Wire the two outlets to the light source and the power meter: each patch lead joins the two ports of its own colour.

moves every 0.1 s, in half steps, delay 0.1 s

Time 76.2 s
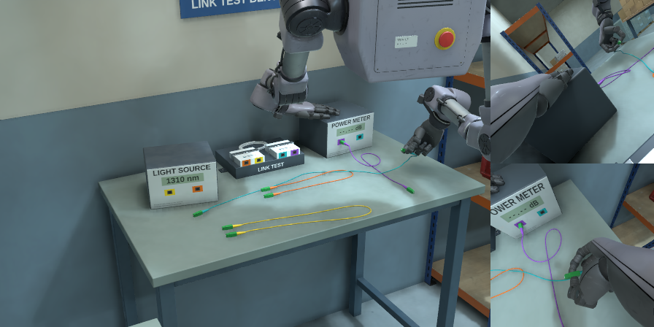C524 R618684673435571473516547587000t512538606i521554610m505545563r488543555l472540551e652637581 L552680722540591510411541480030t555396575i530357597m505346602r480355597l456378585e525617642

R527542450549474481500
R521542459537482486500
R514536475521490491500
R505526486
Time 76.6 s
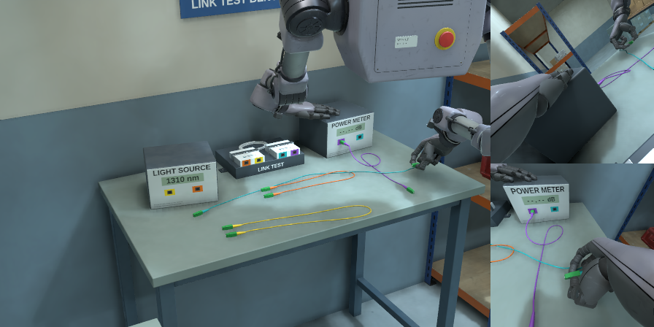C524 R624692664449586490503513599000t512538606i521554610m505545563r488543555l472540551e653630565 L552680722540591511411541480030t555396575i530357597m505346602r480355597l456378585e525617642

R502518492 Lm500518516
R500512494 Lr501504504
hold
hold
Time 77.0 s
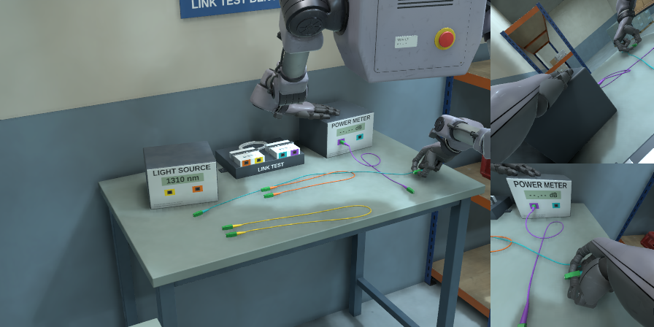C524 R625697663451587492502510600000t512538606i521554610m505545563r488543555l472540551e653630564 L552680722540591511411541480030t555396575i530357597m505346602r480355597l456378585e525617642

Li498516514r501504504
Lr501504505
Lr501504505
R500500496t502507497
Lr501503504
hold
R500500496 Lm500517515r501503503
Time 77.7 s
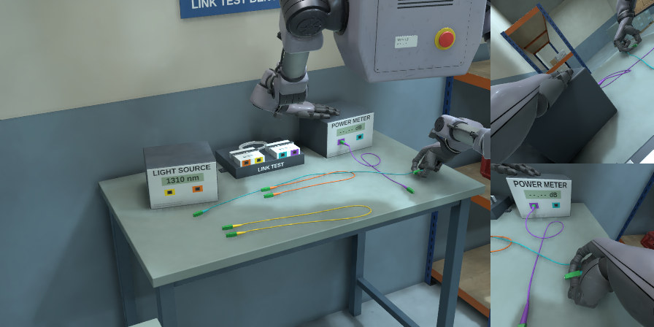C524 R625696663451587492502510600000t512538606i521554610m505545563r488543555l472540551e653630564 L552680722540591511411541480029t555396575i530357597m505347602r480356598l456378585e525617642

Lr501504505
Li498515514r501504504
R502504496 Li498515514r501504504
R502512496 Li498515514r501503503
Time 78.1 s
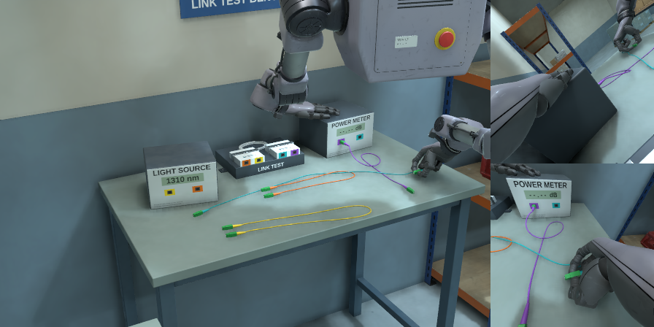C524 R625696663451587492502510600000t511538606i521554610m505545563r488543555l472540551e653630564 L552680722540591511411541480029t555396575i530357597m505347602r480356599l456378585e525617642

R500516496 Li498515513r501502502
R500514496 Lm500517514
R500510496t502504499i500496498 Li498514513r501502501
Rt500501500i500499500 Li498514513m500516514r501502501
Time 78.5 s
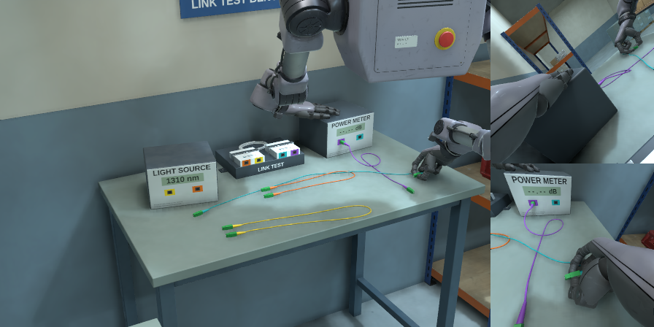C524 R625699663451587492502510600000t512538606i521554610m505545563r488543555l472540551e653630565 L552680722540591511411541480029t555396575i530357598m505347602r480356599l456378585e525617642

Rt500499500i500501500 Li498514513r501502500
Li498514513
Rt500498500i500500499 Li498514513m500517515r501503500
Ri500501499 Li498514513r501502500
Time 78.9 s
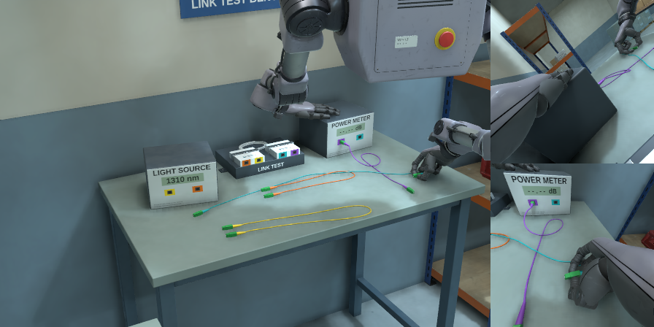C524 R625699663451587492502510600000t511537606i522556610m505545563r488543555l472540551e653630565 L552680722540591511411541480030t555396575i530357597m505347602r480356597l456378585e525617642

Rt500494501i500505499m500500501r500500501 Li498515513r500499498
Rt502490502i501509499m500499505r500498505l500499504 Lr500498498
Rt504489502m500500506r500497506 Li498515514m500518516r501502503
Rt504491502i500503500m500500506r500498507l500499505 Li498515514r500500502
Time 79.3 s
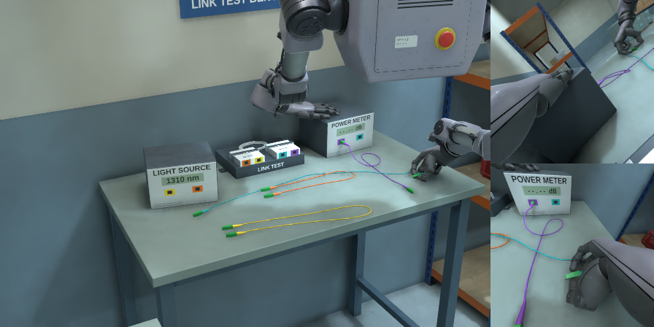C524 R625699663451587492502510600008t513530607i522563609m505544566r488541559l472539553e653630565 L552680722539591510411541480030t555396575i530357596m505346601r480355595l456378585e525617642

Rt503497501m500500506r500499505l500499504 Li498515514m500518517r500498499
Rt501503501m500499505r500500504l500499504 Li498515514r500501502
R500494496t500505500 Li497515515
R500482496m500500502 Lt500500499i497516515r500501502
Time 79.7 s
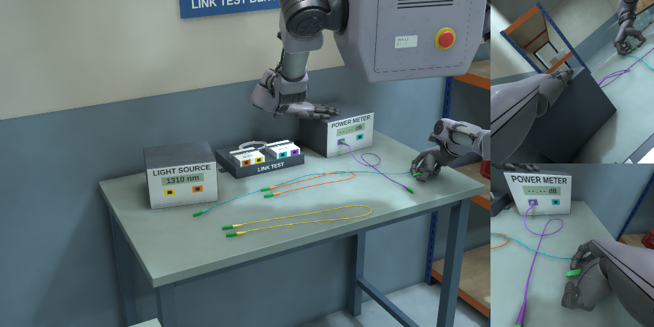C524 R625699663451587492502510600012t516526609i522564609m505543573r489540565l473538559e653630565 L551680722539591510411541480030t555396575i530356596m505346601r480354596l456378585e525617642

R506476498500494500500 Lr500501502
R516476505500482500500 Li498515514m500519517
R523480513500476500500 L499532488t501500500i497516514
R527488516500474500500 Li497516514r500502502
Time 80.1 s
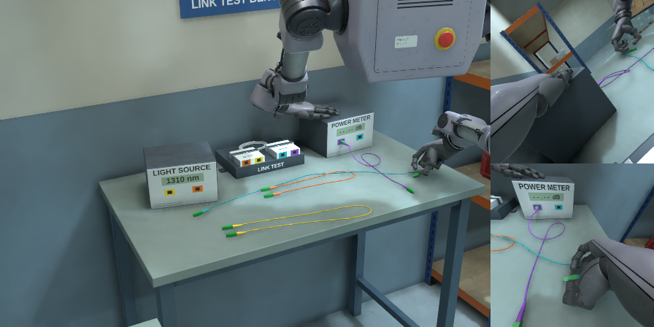C524 R627694664452587489493509599009t516529608i522564609m505543574r489540566l473538559e658630566 L551680722539591510411541480030t555396574i530356596m505346601r480354596l456378585e525617642

R525494516500472500500 Li497516515m500520517
R525496514500472500500 Li497516515r500502502
R523500515498472500500 Li497516515r500502503
R523506513498474500500 Lm500519517
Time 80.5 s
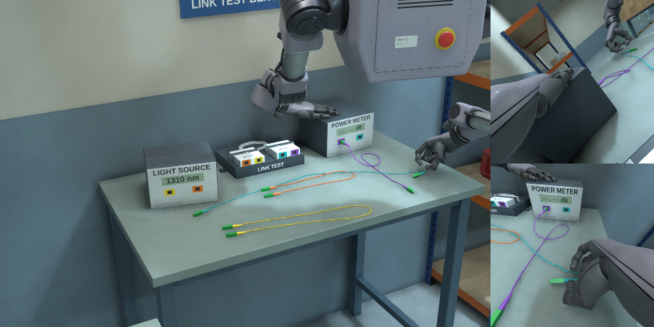C524 R632693668455587479473509596009t516529608i522564609m505543574r489540566l473538559e672629575 L552680722540591511411541480029t556396574i530357597m505347602r480355597l456378585e525617642

R517506509500480500500 Li497516514
R510504501500490500500 Li497516514
Li497516514
R500500496 Li497516514
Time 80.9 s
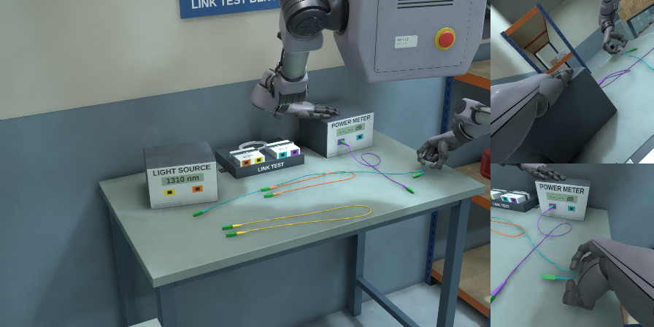C524 R635693670458587474462510592009t516529608i522564609m505543574r489540566l473538559e679629583 L552680722540591511411541480029t556396574i530357597m505347602r480355597l456378585e525617642

Li497516515
R493502492 Li497516515
R479506483500502500500 Li497516515r500502502
R467510476500504502500 Li497516515
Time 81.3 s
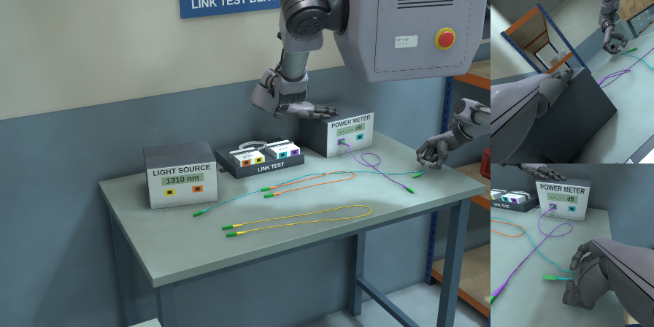C524 R634693670458587474462510592009t516529608i522564609m505543574r489540566l473538559e678629583 L552680722540591511411541480030t556396574i530357597m505347602r480355597l456378585e525617642

R464514472498504502500 Li497516515
R473518478498504500500 Li497516515r500502501
R487522487 Li497516514m500520518r500502502
R498520494 Li497515514
